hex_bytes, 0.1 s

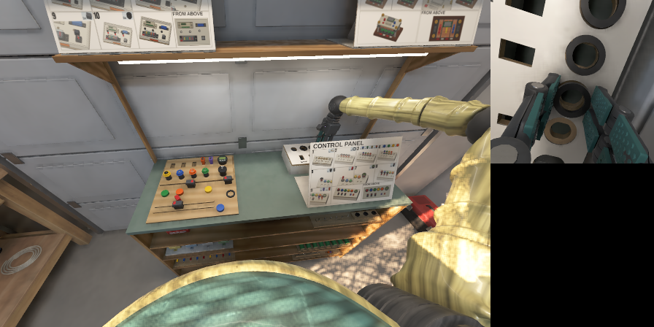R 443 572 756, -1 100 1, -11 -1 99, 40. Base. Head -10 44. Camera 1518, 0 69 72, 100 0 0

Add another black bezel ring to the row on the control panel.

8047FD826800800800B83800800800800800
